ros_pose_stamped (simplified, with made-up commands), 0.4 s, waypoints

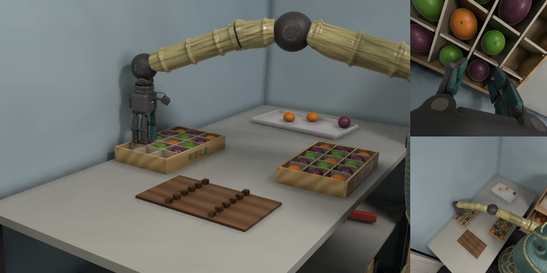R 1013 -1 848, 0 0 -100, -14 99 0, 55. Base. Camera 51 1333 1321, 46 -84 -28, -87 -49 3
pose: {position: {x: 1.0131, y: -0.0008, z: 0.8485}, orientation: {x: 0.071, y: -0.997, z: 0.000, w: 0.001}}
gripper: {position: 0.0554}
base: {forward: 0.0000, left: 0.0000, turn_left: 0.000}

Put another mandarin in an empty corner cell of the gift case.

pose: {position: {x: 1.0055, y: -0.0194, z: 0.8878}, orientation: {x: 0.066, y: -0.998, z: 0.000, w: 0.001}}
